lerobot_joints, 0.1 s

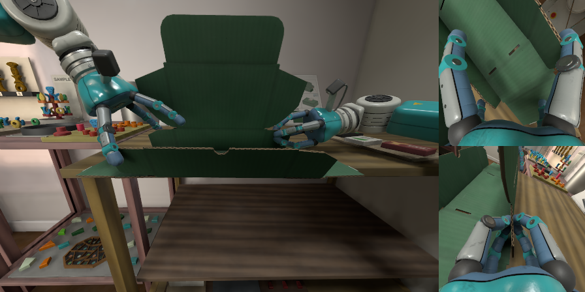R joints 46 50 -38 86 -44 59 -144, 505 -137 49, 0 97 -22, 93 -9 -37, 1, tips 0 -7 122, 7 0 123, 0 7 122, -7 0 123. L joints 79 65 -67 113 -76 62 -118, 437 140 50, 5 -48 -87, -100 -1 -5, 126, tips 0 81 118, 80 0 119, 0 -80 119, -81 0 119. Torso joints 388. Base. Head 0 17. Camera 170 0 125, 96 0 -30, 0 -100 0
{"right_j1.pos": 45.9, "right_j2.pos": 50.4, "right_j3.pos": -38.4, "right_j4.pos": 86.1, "right_j5.pos": -43.8, "right_j6.pos": 59.3, "right_j7.pos": -143.6, "right_grip.pos": 1, "right_thumb_x.pos": 0.0, "right_thumb_y.pos": -6.7, "right_thumb_z.pos": 121.9, "right_index_x.pos": 6.9, "right_index_y.pos": 0.0, "right_index_z.pos": 122.6, "right_middle_x.pos": 0.0, "right_middle_y.pos": 7.3, "right_middle_z.pos": 122.4, "right_ring_x.pos": -7.3, "right_ring_y.pos": 0.0, "right_ring_z.pos": 122.7, "left_j1.pos": 78.6, "left_j2.pos": 64.8, "left_j3.pos": -67.5, "left_j4.pos": 113.2, "left_j5.pos": -75.9, "left_j6.pos": 62.1, "left_j7.pos": -118.1, "left_grip.pos": 100, "left_thumb_x.pos": 0.0, "left_thumb_y.pos": 81.1, "left_thumb_z.pos": 118.3, "left_index_x.pos": 80.1, "left_index_y.pos": 0.0, "left_index_z.pos": 119.2, "left_middle_x.pos": 0.0, "left_middle_y.pos": -80.5, "left_middle_z.pos": 118.5, "left_ring_x.pos": -80.6, "left_ring_y.pos": 0.0, "left_ring_z.pos": 118.6, "t1.pos": 387.8, "forward.pos": 0.0, "left.pos": 0.0, "turn_left.pos": 0.0, "pan.pos": -0.1, "tilt.pos": 17.2}

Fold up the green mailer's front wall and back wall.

{"right_j1.pos": 47.5, "right_j2.pos": 49.5, "right_j3.pos": -39.6, "right_j4.pos": 82.5, "right_j5.pos": -41.7, "right_j6.pos": 61.8, "right_j7.pos": -139.0, "right_grip.pos": 0, "right_thumb_x.pos": -2.0, "right_thumb_y.pos": 21.3, "right_thumb_z.pos": 97.9, "right_index_x.pos": -32.0, "right_index_y.pos": -3.0, "right_index_z.pos": 80.6, "right_middle_x.pos": -4.0, "right_middle_y.pos": -24.7, "right_middle_z.pos": 95.3, "right_ring_x.pos": 33.7, "right_ring_y.pos": -2.0, "right_ring_z.pos": 63.8, "left_j1.pos": 79.2, "left_j2.pos": 63.3, "left_j3.pos": -67.8, "left_j4.pos": 112.2, "left_j5.pos": -77.3, "left_j6.pos": 61.3, "left_j7.pos": -114.8, "left_grip.pos": 100, "left_thumb_x.pos": 0.0, "left_thumb_y.pos": 80.3, "left_thumb_z.pos": 118.8, "left_index_x.pos": 80.2, "left_index_y.pos": 0.0, "left_index_z.pos": 119.1, "left_middle_x.pos": 0.0, "left_middle_y.pos": -80.3, "left_middle_z.pos": 118.6, "left_ring_x.pos": -80.5, "left_ring_y.pos": 0.0, "left_ring_z.pos": 119.0, "t1.pos": 387.7, "forward.pos": 0.0, "left.pos": 0.0, "turn_left.pos": 0.0, "pan.pos": -0.1, "tilt.pos": 17.2}
